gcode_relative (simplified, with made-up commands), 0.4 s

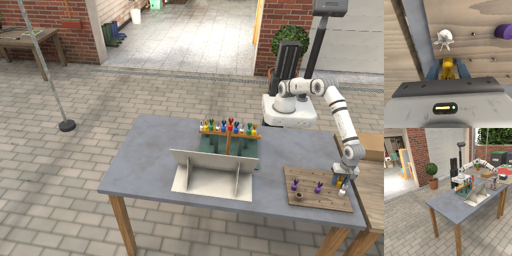R 714 187 31, 0 0 -100, -4 -100 0, 42. Base. Camera 1704 -461 1126, -78 -10 -62, -12 99 -1

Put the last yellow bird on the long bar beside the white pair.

G91 G1 X0.0 Y0.0 Z-0.5 A0.0 B0.0 C0.0 S20.2
